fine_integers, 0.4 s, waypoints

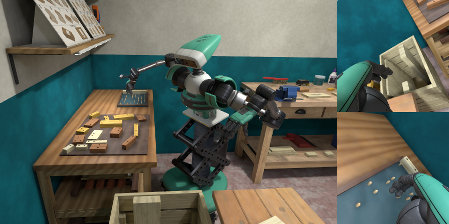R 271 -611 90, -1 -1 -100, -13 -99 1, 65, tips 15 7 124, 24 86 125, 7 87 125, -10 40 66, -21 39 60. L 294 494 200, 1 0 -100, -95 31 -1, 96, tips 15 12 123, 21 -106 124, 4 -106 125, -13 -107 122, -28 -104 102. Base. Camera 1024 1011 649, -54 -75 -38, -82 57 3
27128,-61081,8983,31286,-2008,-159,6486,1541,676,12442,2412,8610,12534,682,8714,12549,-968,3988,6608,-2107,3885,5955,29395,49396,19996,-18452,25312,-183,9600,1505,1202,12308,2109,-10567,12423,399,-10621,12530,-1253,-10690,12154,-2814,-10437,10222,0,0,0

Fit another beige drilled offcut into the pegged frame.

37754,-50112,9319,31409,1993,-25,6521,1545,657,12440,2409,8630,12534,679,8734,12552,-973,4036,6577,-2082,3879,5960,29404,49398,20005,-18452,25312,-192,9600,1505,1202,12308,2109,-10567,12423,399,-10621,12530,-1253,-10691,12154,-2814,-10437,10222,-3,-4,2
